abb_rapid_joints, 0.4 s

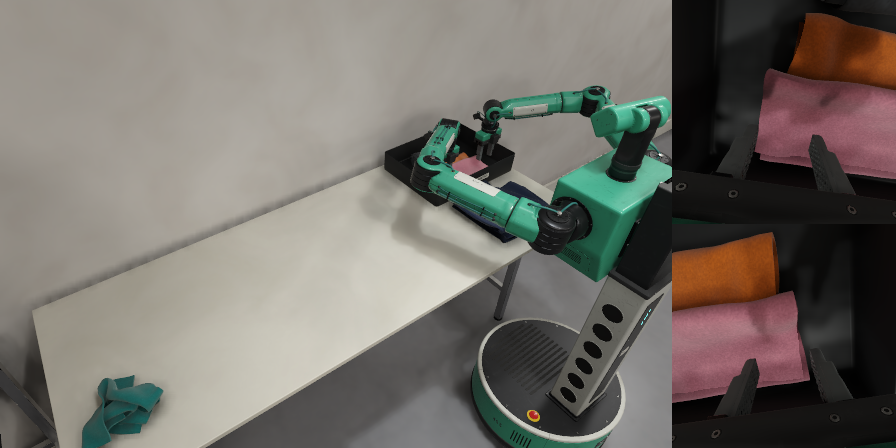R joints 100 32 -105 84 -80 81 -129, 667 -171 926, -1 0 -100, 0 -100 0, 54. L joints 96 21 -99 79 96 -84 58, 668 72 926, 0 0 -100, 1 -100 0, 54. Torso joints 574. Base. Camera -436 1293 2039, 64 -40 -65, -56 -83 -3
T_ROB_R: MoveAbsJ [100.0,31.6,-104.9,84.4,-80.4,81.3,-129.2], vmax, fine, tool0;
T_ROB_R: g_MoveTo 53.7;
T_ROB_L: MoveAbsJ [96.1,20.8,-98.8,79.4,96.5,-84.3,58.4], vmax, fine, tool0;
T_ROB_L: g_MoveTo 54.0;
Set_torso [573.6];
Set_base [0.0,0.0,0.0];

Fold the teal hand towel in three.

T_ROB_R: MoveAbsJ [103.5,31.7,-102.7,83.7,-77.9,85.9,-129.8], vmax, fine, tool0;
T_ROB_L: MoveAbsJ [99.2,20.8,-96.1,78.7,98.7,-88.8,58.0], vmax, fine, tool0;
Set_base [0.0,-0.1,0.0];
